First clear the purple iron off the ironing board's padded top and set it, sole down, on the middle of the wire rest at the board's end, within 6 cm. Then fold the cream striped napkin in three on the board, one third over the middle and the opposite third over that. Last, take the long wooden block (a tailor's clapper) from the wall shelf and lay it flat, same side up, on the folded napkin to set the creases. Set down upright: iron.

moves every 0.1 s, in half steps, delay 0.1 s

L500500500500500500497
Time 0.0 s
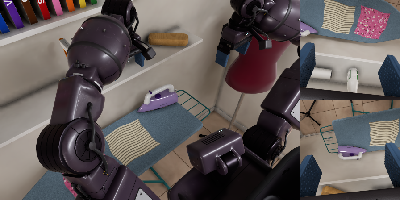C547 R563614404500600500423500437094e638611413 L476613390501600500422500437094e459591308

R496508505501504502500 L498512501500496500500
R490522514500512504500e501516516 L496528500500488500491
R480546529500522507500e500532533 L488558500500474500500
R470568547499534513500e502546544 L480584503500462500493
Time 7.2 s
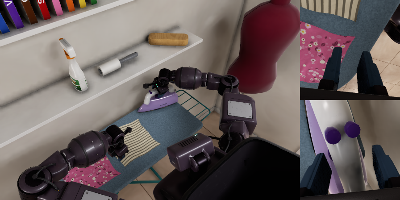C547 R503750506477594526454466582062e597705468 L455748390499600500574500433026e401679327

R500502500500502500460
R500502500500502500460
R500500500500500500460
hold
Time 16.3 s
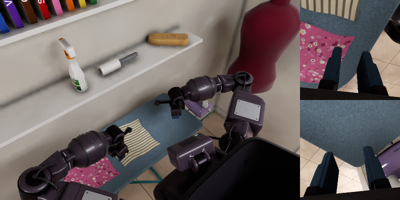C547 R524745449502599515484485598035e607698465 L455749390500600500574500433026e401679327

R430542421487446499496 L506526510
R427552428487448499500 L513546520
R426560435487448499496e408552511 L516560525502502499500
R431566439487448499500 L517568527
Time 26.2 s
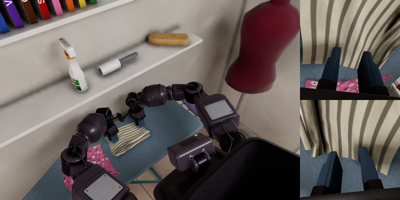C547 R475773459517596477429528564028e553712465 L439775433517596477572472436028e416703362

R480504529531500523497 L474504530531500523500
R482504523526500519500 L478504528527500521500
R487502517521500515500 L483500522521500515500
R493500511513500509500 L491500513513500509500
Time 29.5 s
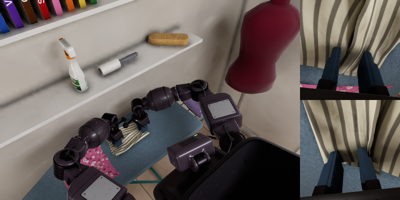C547 R479774453511598485427518566025e558710466 L443776428511598485573482434028e413701357

R454488566523500518500 L443488564525500517500
R461502562525500517500 L449502558522500517500
R475508544516500511500 L466510536514500510500
L486506516
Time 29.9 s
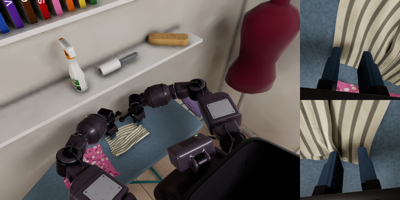C547 R471773464501600500426501567025e556709466 L434775439501600499574499433028e414700360

L498500501503500501500
hold
hold
hold
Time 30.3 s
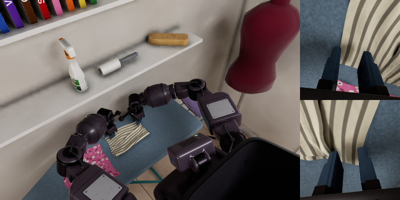C547 R471773465500600500426500567025e556709466 L433775439500600500574500433028e414701359

hold
R500500500
L500502500
hold
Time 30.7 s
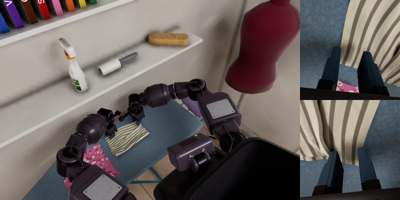C547 R471773465500600500426500567025e556709466 L433775439500600500574500433028e414701359

L500502500
hold
hold
R503494482505504504500
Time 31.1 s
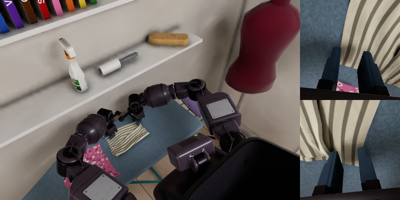C547 R471773465500600500426500567025e556709466 L433775439500600500574500433028e414701359

R505488464510510508500
R513486449515516512500
R519492448516518514500
R523508455515516512500
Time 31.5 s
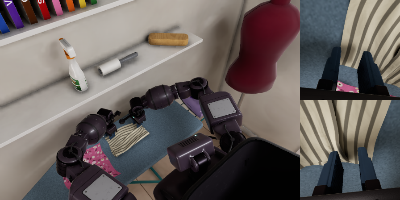C547 R473771456493599509433489573025e560706467 L433775439500600500574500433028e414701359

R522518467511512510500
R514520482
R508516490501502502500
R508510490
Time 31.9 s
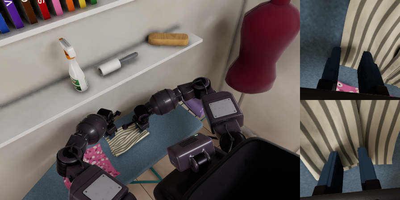C547 R476775451489598514438482576025e562708467 L433775439500600500574500433028e414701359

R512506485
R516500480
R516500480
R510500486
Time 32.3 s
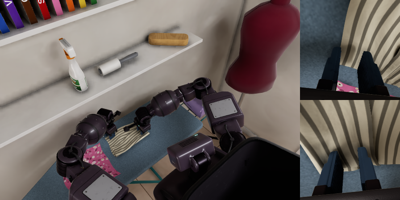C547 R479775448489598514438482576025e564708468 L433775439500600500574500433028e414701359

hold
hold
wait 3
R500502500500502500500
R502504499
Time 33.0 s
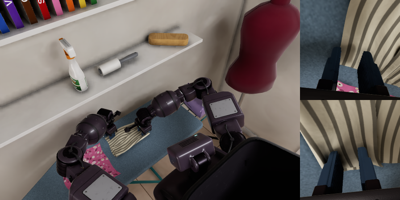C547 R480775447490598514438482576025e564708468 L433775439500600500574500433028e414701359

R504504495
R508502490
R510500486e503492501
R512500485
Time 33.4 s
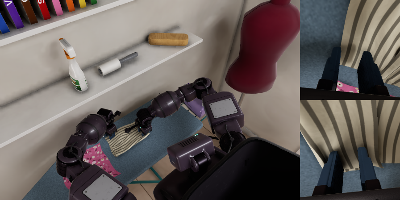C547 R481776446490598514438482577025e565708468 L433775439500600500574500433028e414701359

hold
hold
R500500500
hold
hold
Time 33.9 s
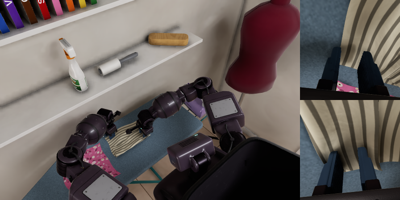C547 R482776444490598514438482577025e565707468 L433775439500600500574500433028e414701359

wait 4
R504498495
R508498490497500499500
R509500487
R508498490
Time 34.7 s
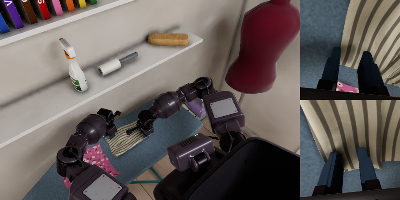C547 R483775443490599514438483577025e566707468 L433775439500600500574500433028e414701359

R506488494
R499476503
R486472518498496497500
R471474537494492494500
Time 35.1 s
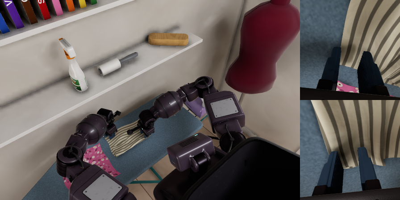C547 R483773443490599513438483577025e566705468 L433775439500600500574500433028e414701359

R459482552490490492500
R457492560489488490500
R460504565489486490500
R467514568489486490500
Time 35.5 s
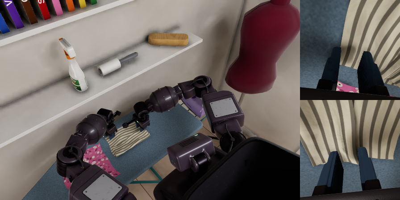C547 R476769453495600506432492573025e560705467 L433775439500600500574500433028e414701359

R477520562490488492500
R483518548492492495500
R491512527496496498500
hold
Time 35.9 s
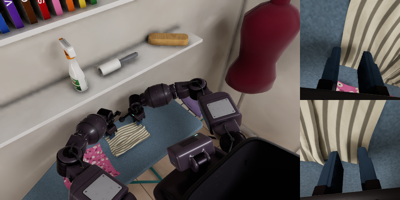C547 R471773464500600499426500568025e556709466 L433775439500600500574500433028e414701359

hold
hold
hold
R500506500 L500506500
